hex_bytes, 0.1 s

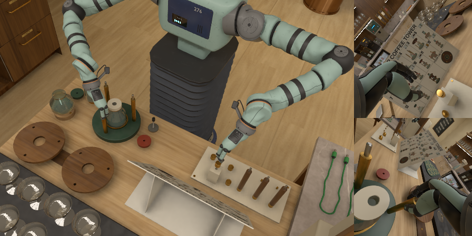R -212 964 750, 0 100 1, 46 1 -89, 10, tips 13 27 104, 18 50 105, 3 50 105. L 232 884 541, 0 100 0, 69 0 73, 30, tips 10 -18 104, 17 -61 106, 3 -61 105. Base. Camera 1115, 6 79 61, 100 -8 0

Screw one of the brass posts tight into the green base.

80980B800803808A95FFF800800800800800800800800800800800800800800800A08800800800800800800800800800800800800
